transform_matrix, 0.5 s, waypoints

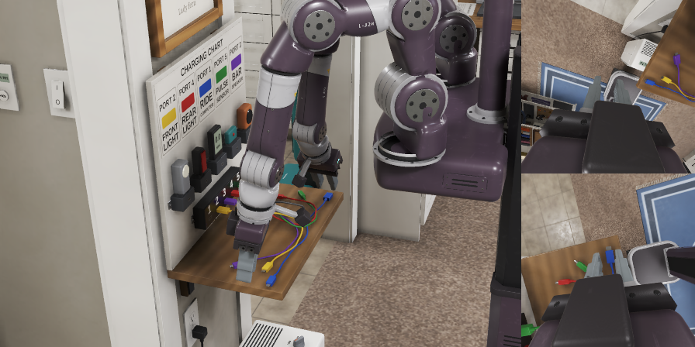R 354 -177 50, -3 -51 -86, -100 6 0, 27. L 351 348 130, 17 2 -98, 17 -99 0, 27. Base. Camera -161 1501 983, 34 -82 -46, -93 -36 -4
right matrix: -0.053 -0.998 -0.028 0.354 -0.858 0.060 -0.510 -0.177 0.511 -0.003 -0.860 0.050; gripper: 0.027
left matrix: 0.970 0.168 0.173 0.351 0.167 -0.986 0.025 0.348 0.175 0.005 -0.985 0.130; gripper: 0.027
base: 0.000 0.000 0.000

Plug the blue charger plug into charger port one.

right matrix: -0.059 -0.998 -0.034 0.352 -0.858 0.069 -0.510 -0.177 0.511 -0.001 -0.860 0.018
left matrix: 0.970 0.168 0.173 0.352 0.167 -0.986 0.025 0.348 0.175 0.005 -0.985 0.129
